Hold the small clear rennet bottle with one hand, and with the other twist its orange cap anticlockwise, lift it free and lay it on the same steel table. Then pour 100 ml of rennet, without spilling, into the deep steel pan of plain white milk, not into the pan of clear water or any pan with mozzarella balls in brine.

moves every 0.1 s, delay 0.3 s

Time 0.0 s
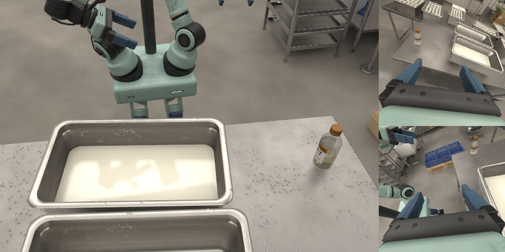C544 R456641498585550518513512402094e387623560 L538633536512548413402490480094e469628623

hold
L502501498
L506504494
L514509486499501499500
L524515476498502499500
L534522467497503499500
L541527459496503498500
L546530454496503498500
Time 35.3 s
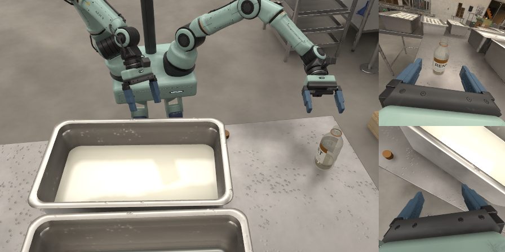C544 R461696475524582448430478433093e395623554 L610692466498524403400500502094e557648566

hold
hold
hold
hold
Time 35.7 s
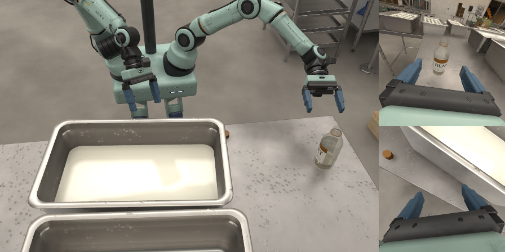C544 R461696475524582448430478433093e395623554 L610692466498524403400500502094e557648566

hold
hold
hold
hold
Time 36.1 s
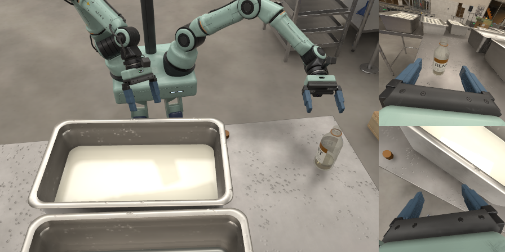C544 R461696475524582448430478433093e395623554 L610692466498524403400500502094e557648566

hold
hold
hold
hold
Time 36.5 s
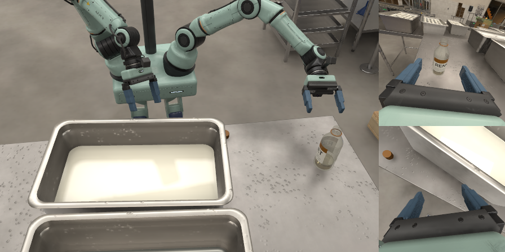C544 R461696475524582448430478433093e395623554 L610692466498524403400500502094e557648566

hold
hold
hold
hold
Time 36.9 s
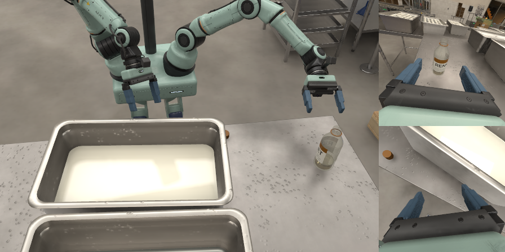C544 R461696475524582448430478433093e395623554 L610692466498524403400500502094e557648566

done
